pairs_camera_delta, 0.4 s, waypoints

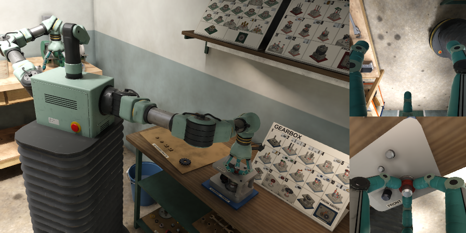R 265 237 1192, -9 89 44, -29 40 -87, 23, tips 0 -21 132, 17 9 131, -17 9 131. L -698 -308 1665, -9 89 44, 94 22 -25, 142, tips 0 82 147, 71 -41 147, -71 -41 147. Base. Camera 842, 9 -89 -44

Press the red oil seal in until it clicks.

R: position x=-1 y=+6 z=+3 rotation rx=+0.1 ry=-0.1 rz=-0.1 grip=+2 thumb thumb_x=+0 thumb_y=-1 thumb_z=+0 index index_x=+2 index_y=+1 index_z=+0 middle middle_x=-2 middle_y=+1 middle_z=+0 | L: position x=+0 y=+0 z=+0 | base forward=+0 left=+0 turn_left=+0.0
